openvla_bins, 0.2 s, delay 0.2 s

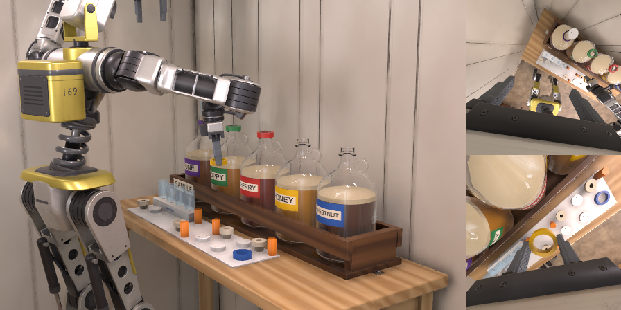R -45 13 1883, 10 98 19, 8 18 -98, 52. L -281 -470 2112, 1 98 18, 77 11 -63, 110. Base. Camera 589, -1 -98 -18

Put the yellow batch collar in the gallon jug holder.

154 107 114 128 122 127 97 128 128 128 128 128 128 255 128 128 128
